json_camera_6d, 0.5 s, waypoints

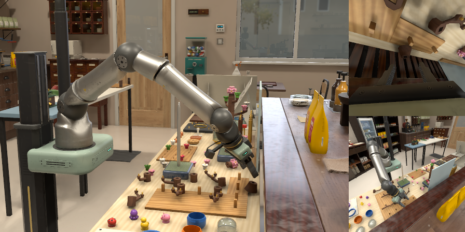R 252 181 1353, 48 75 46, -37 -30 88, 60. Camera 526, 0 -98 -19
{"arm": {"position": [0.252, 0.181, 1.353], "rotation": [-0.795, 0.593, -0.130, -0.370, -0.305, 0.877], "gripper": 0.060}}

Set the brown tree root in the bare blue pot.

{"arm": {"position": [0.270, 0.239, 1.376], "rotation": [-0.798, 0.591, -0.118, -0.357, -0.306, 0.883], "gripper": 0.060}}
